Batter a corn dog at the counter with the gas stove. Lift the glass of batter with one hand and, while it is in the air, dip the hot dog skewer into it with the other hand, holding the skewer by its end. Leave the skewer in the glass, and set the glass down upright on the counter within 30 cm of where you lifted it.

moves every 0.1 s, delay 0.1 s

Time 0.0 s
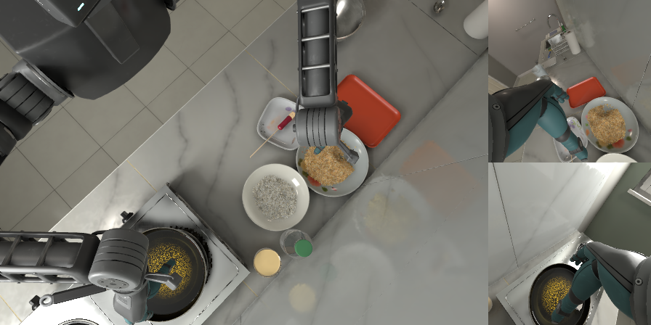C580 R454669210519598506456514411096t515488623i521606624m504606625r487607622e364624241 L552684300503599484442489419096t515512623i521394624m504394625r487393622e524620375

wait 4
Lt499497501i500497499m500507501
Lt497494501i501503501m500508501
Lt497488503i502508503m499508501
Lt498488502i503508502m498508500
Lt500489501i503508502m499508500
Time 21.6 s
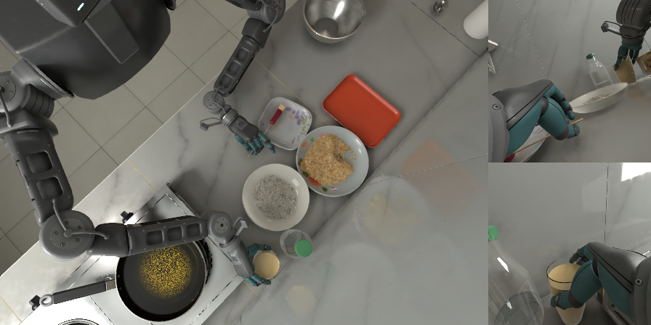C580 R515741212568572488501483401075t525505624i521601624m502588627r485579623e404666237 L509758302544569443437569535005t515475624i520454618m505458613r487393622e515720415

hold
hold
L500498501
L499498501
hold
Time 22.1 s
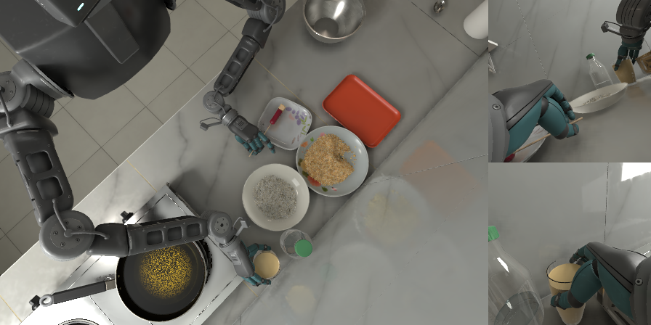C580 R515741212568572488501483401075t525505624i521601624m502588627r485579623e404666237 L508757302544569443437569535004t515474624i520454618m505457613r487393622e516720416

hold
L500499500
hold
hold
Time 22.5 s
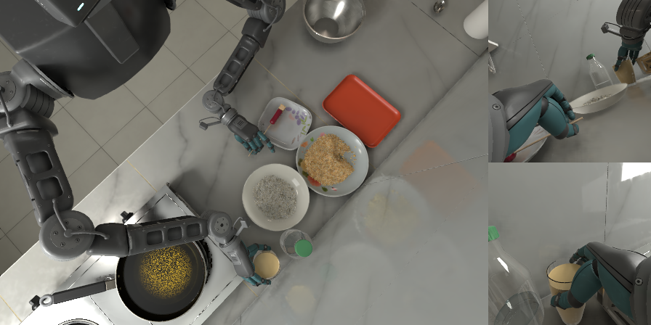C580 R515741212568572488501483401075t525505624i521601624m502588627r485579623e404666237 L508757302544569443437569535004t515474624i520454618m505457613r487393622e515720416

Lt500493500
Lt499493500
Lt499493500
Lt499492499m500501500
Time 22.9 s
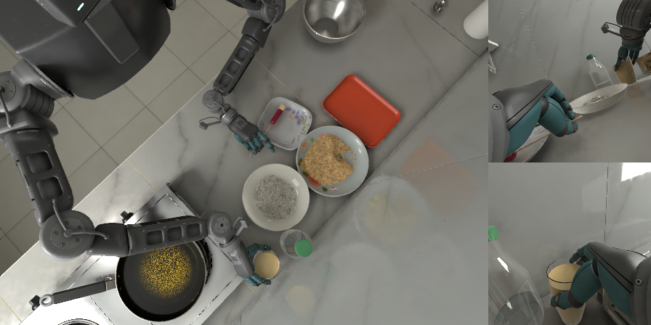C580 R515741212568572488501483401075t525505624i521601624m502588627r485579623e404666237 L508757302544569443437569535000t515469625i520454618m505456614r487393622e515720416

Lt499490499m500502500
Lt499489498m500504500
Lt500486497
Lt501486496m500505497
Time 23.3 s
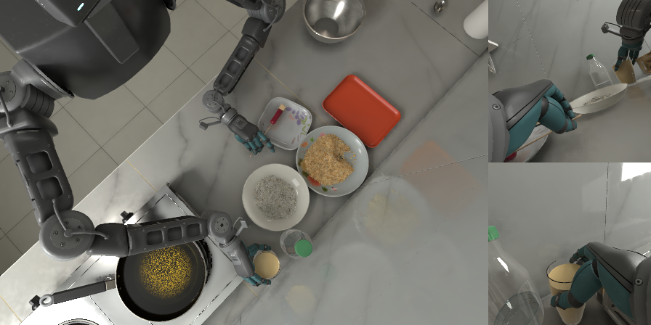C580 R515741212568572488501483401075t525505624i521601624m502588627r485579623e404666237 L508757302544569443437569535000t514466625i520454618m505455616r487393622e515720416

Lt501486496m500506495
hold
hold
L501500499500504500500
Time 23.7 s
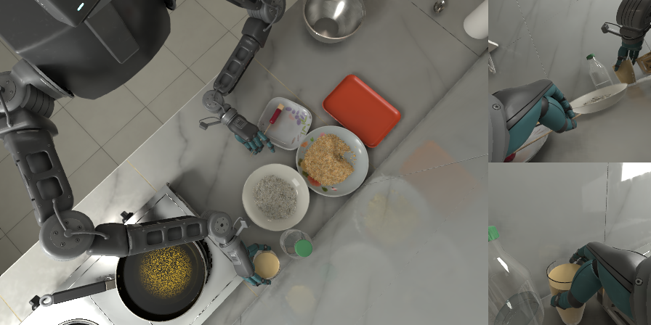C580 R515741212568572488501483401075t525505624i521601624m502588627r485579623e404666237 L508757302544569443437569535000t514464625i520453618m505455616r487393622e516720416

L501501499500507500500
R500498500 L502501499499510500500
L502501499499513500500
L502501499500514500500
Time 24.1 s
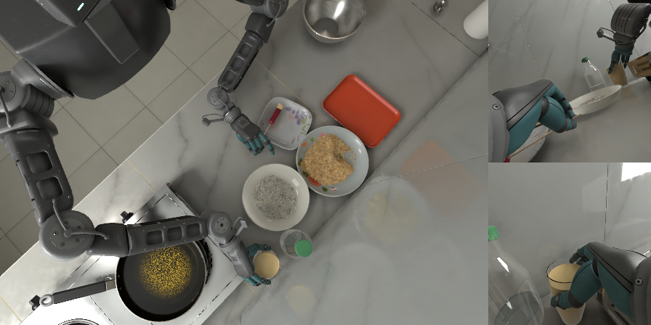C580 R515741212568572488501483401075t525505624i521601624m502588627r485579623e404666237 L508757301537569437442570542000t514464625i520452619m505455615r487393622e518717418

L502501499500514500500e512482509
R500498499e503495501 L501501499500511501500
Re503495501 L501501499500507501500t502490498
Lt502487496m500504497
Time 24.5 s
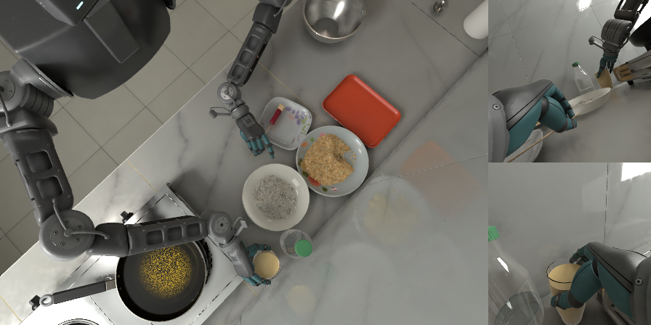C580 R515741212569572488501483401075t525505624i521601624m502588627r485579623e404665237 L508758301525569432450569552000t515464625i519451619m505456615r487393622e522709422

L501500500500501500500t501486496m500503497
Lt500486496
Lt499486495
L500500499t498486495
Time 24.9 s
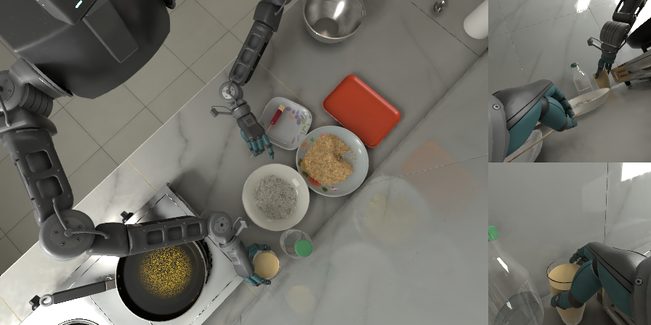C580 R515741212569572488501483401075t525505624i521601624m502588627r485579623e405665237 L508758301523569432451569553000t516462625i519450620m505455615r487393622e523708423

hold
Lt502508500i501506497m500504499
Lt505509501
Lt508510500i500507496m500504499
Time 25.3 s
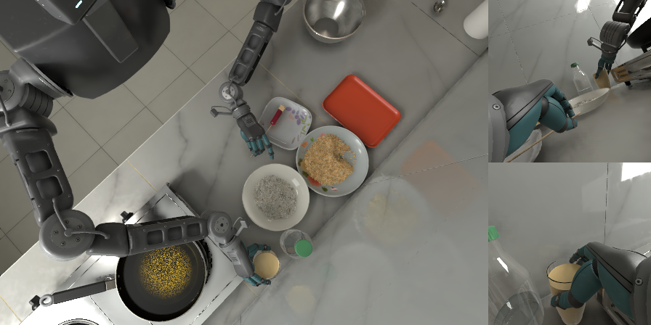C580 R515741212568572488501483401075t525505624i521601624m502588627r485579623e405665237 L508758301523569432451569553000t516466625i520452619m505457614r487393622e522708423

Lt506513501i500506497m500501500
Lt499512500i500505498m500499500
Lt494509500i500502500
Lt493505499i500500501m500498500
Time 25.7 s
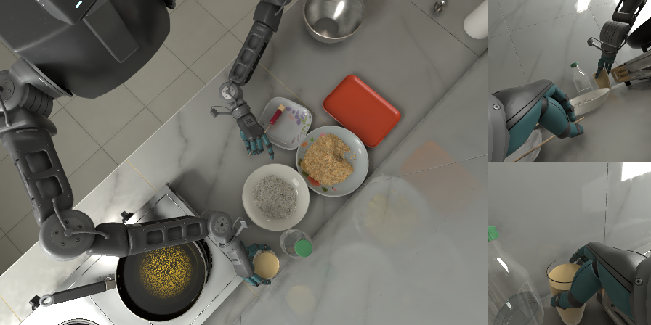C580 R515741212568572488501483401075t525505624i521601624m502588627r485579623e405665237 L508758301523569432451569553005t522479626i520459615m505459614r487393622e522708423

Lt495501499i500499501
Lt498499499
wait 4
L501499499
hold
hold
L501500499
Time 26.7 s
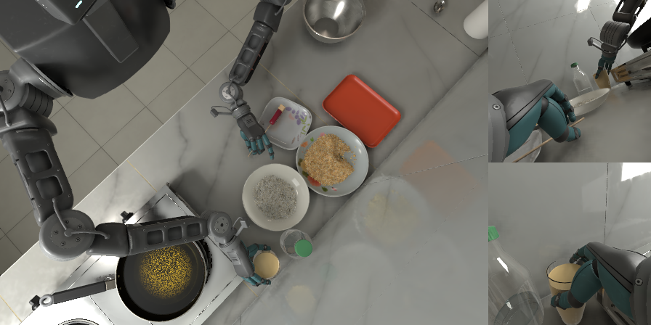C580 R515741212568572488501483401075t525505624i521601624m502588627r485579623e405665237 L509758301523569432451569553009t515482624i520459616m505457614r487393622e523708423

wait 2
R499498499 L500500499 B500499501
R497498498500501500500 L499500498500501500500 B500498504
R495498496500502500500 L499500497 B500497507
R493498496500502500500 L500499496500502500500 B500497509
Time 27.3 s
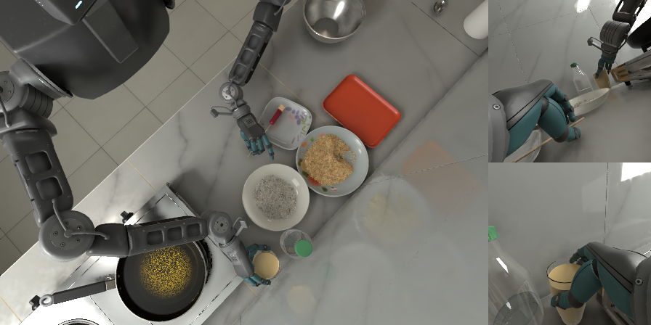C580 R515741212568572488501483401075t525505624i521601624m502588627r485579623e405665237 L508758301523569432451569553009t515482624i520459616m505457614r487393622e522708423

R492498496500502500500 L500499495500503500500 B500496511
R491498494500502500500 L499500494500503500500 B500494513
R489498493500503500500 L498500493500503500500 B500493516
R486498491500504500500 L498500492500503500500 B500492518
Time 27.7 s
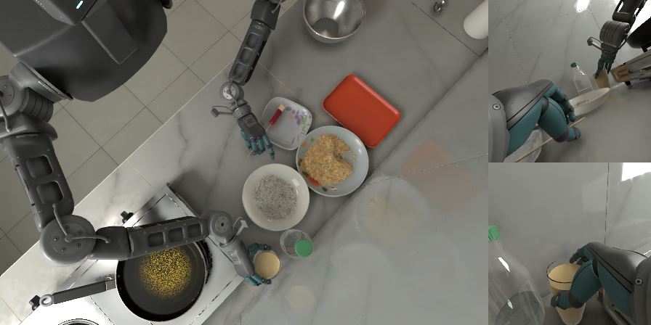C580 R515741212568572488501483401075t525505624i521601624m502588627r485579623e405665235 L509758301523569432451569553009t515482624i520459616m505457614r487393622e519708424

R487498492500504500500 L499500493500504500500 B499492519
R486498491500504500500 L499500492500504500500 B499491521
R484499491500504500500 L498500491500504500500 B500491522
R485498490500504500500 L499499489500504500500 B499491522
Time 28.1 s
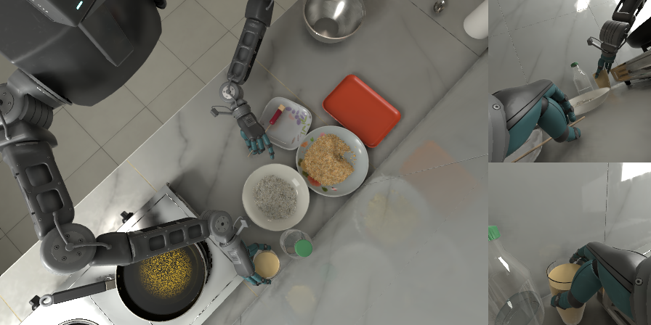C580 R515741213568572488501483401075t525505624i521601624m502588627r485579623e406664230 L509758301523569432451569553009t515482624i520459616m505457614r487393622e513708427

R485498490500505500500 L499499490500504500500 B498491523
R484499491500505500500 L498501492500505500500 B499490523
R484498489500504500500 L499500491500505500500 B499490523
R486498489500504500500 L500499489499504500500 B498491523
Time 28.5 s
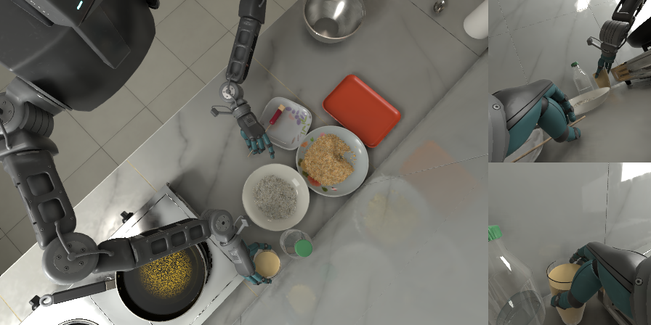C580 R516741213568572488501483401075t525505624i521601624m502588627r485579623e408664226 L509758302524569432451569553009t515482624i520459616m505457614r487393622e506708429

R485498490500504500500e492495496 L498500491500504500500 B498491522
R486499492500504500500 L500500492500504500500 B499491521
R488498490500504500500 L500499490500504500500e504498493 B499492519
R489498491500504500500 L500499490500504500500 B498493518
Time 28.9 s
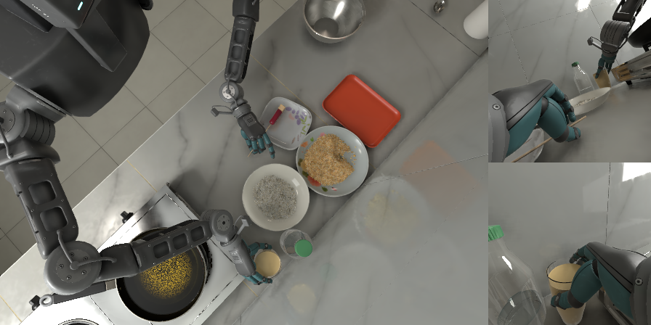C580 R516741213568572489502483402075t525505624i521601624m502588627r485579623e410663221 L509758302524569432451569553009t515482624i520459616m505457614r487393622e499709431

R490499493500503500500 L499500493500503500500 B498494516
R491499493500502500500 L500501495500502500500 B499494514
R493498493500502500500 L500500494500502500500 B499495512
R495498495500502500500 L501499495500502500500 B498497509
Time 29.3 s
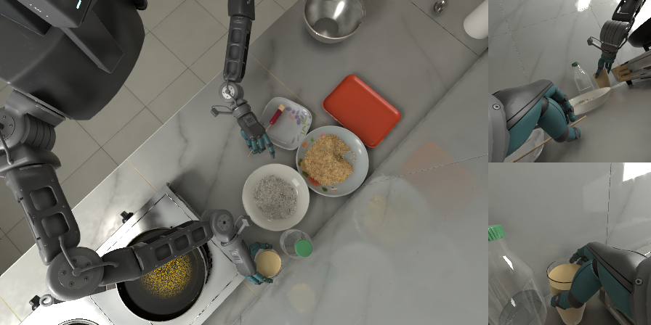C580 R517741213568572489502483402075t525505624i521601624m502588627r485579623e412663219 L509758302524569432451569553009t515482624i520459616m505457614r487393622e495708431

R496498498 L500500498 B499498507
R497498499500501500500 L500500499500501500500 B500498504
hold
hold
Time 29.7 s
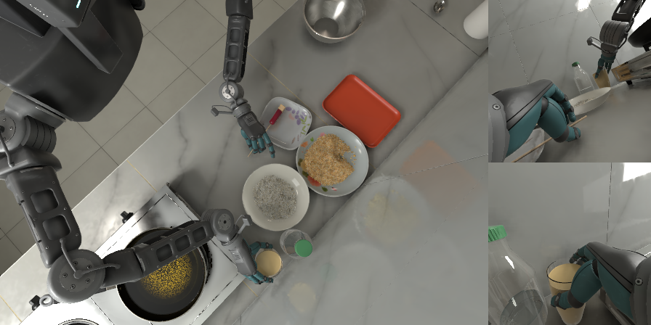C580 R517741213568572488502483402075t525505624i521601624m502588627r485580623e413662217 L509758302524569432451569553009t515482624i520459616m505457614r487393622e492708432

R500499500
hold
hold
hold
